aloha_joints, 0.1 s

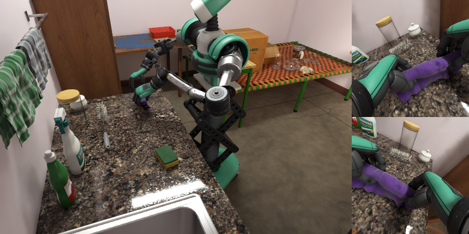R joints 51 50 -61 129 32 -70 74, 450 -55 201, 8 31 -95, 99 5 10, 17, tips 14 27 125, 22 61 126, 3 57 126, -12 50 122, -28 52 109. L joints 66 55 -76 129 34 -65 84, 453 62 200, 9 -31 -95, -99 2 -10, 18, tips 16 -28 124, 21 -60 124, 4 -63 125, -13 -60 122, -28 -62 110. Torso joints 295. Base. Camera 606 1126 826, -26 -78 -57, -95 32 -1
[1.149, 0.953, -1.325, 2.254, 0.588, -1.136, 1.463, 0.19, 0.016, -0.028, 0.124, 0.021, -0.060, 0.124, 0.004, -0.063, 0.125, -0.013, -0.060, 0.122, -0.028, -0.062, 0.110, 0.893, 0.876, -1.060, 2.253, 0.556, -1.217, 1.300, 0.17, 0.014, 0.027, 0.125, 0.022, 0.061, 0.126, 0.003, 0.057, 0.126, -0.012, 0.050, 0.122, -0.028, 0.052, 0.109, 0.295, 0.000, 0.000, 0.000]

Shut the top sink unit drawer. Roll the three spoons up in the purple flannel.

[1.150, 0.941, -1.322, 2.237, 0.552, -1.133, 1.465, 0.04, 0.016, -0.040, 0.121, 0.021, -0.057, 0.123, 0.004, -0.060, 0.124, -0.013, -0.058, 0.121, -0.027, -0.060, 0.110, 0.899, 0.864, -1.059, 2.233, 0.535, -1.205, 1.290, 0.02, 0.017, 0.045, 0.120, 0.020, 0.050, 0.123, 0.005, 0.050, 0.124, -0.012, 0.050, 0.122, -0.028, 0.053, 0.110, 0.295, 0.000, 0.000, 0.000]
